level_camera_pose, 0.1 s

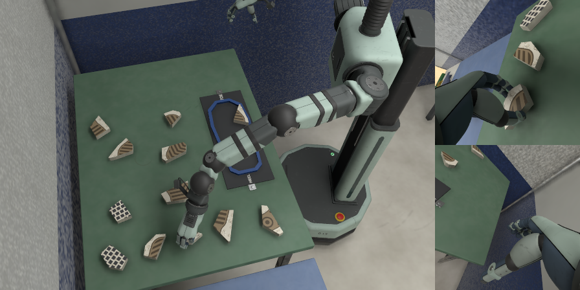R 103 966 1280, 1 100 0, -100 1 7, 81, tips 13 -10 103, 18 89 104, 3 90 105, -11 90 102. L -86 1150 476, 1 100 -1, 39 0 92, 38, tips 13 -12 105, 20 -65 105, 5 -61 105, -8 -34 52. Base. Camera 1178, 0 81 58, 100 0 0
R526742570501600500400501507081t500500500i500500500m500500500r500500500 L478787369501600499539500592038t500500500i500500500m500500500r500500500 B500500500

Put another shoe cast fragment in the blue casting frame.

L480781371501600499540500592023t501480496i498511498m500511496r500500498
